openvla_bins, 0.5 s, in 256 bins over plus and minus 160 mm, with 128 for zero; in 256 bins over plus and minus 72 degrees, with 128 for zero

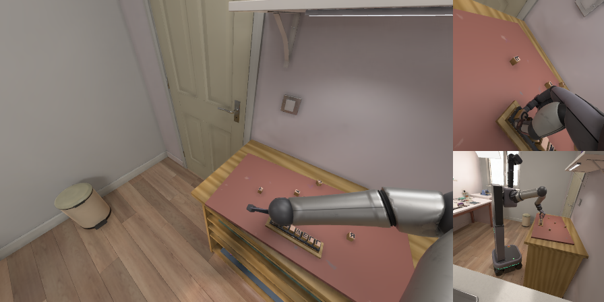R 180 249 586, -3 81 58, 52 -48 70, 8, tips 13 24 104, 13 51 105, 5 37 53, -8 36 47. Base. Head 0 40. Camera 1473, 0 -77 -64

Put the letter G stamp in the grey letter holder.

128 129 128 132 129 124 0 128 127 128 128 127 127 128 128 128 128 128 128 128 128 128 128 128
